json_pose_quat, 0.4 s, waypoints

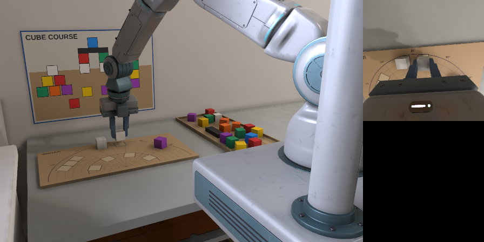R 658 231 49, 18 0 -98, 0 -100 0, 29. Base. Camera -318 469 382, 87 -41 -29, -43 -90 -1
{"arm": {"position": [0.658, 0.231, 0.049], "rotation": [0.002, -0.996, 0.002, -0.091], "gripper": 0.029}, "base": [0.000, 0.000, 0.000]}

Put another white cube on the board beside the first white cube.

{"arm": {"position": [0.658, 0.231, 0.031], "gripper": 0.001}}
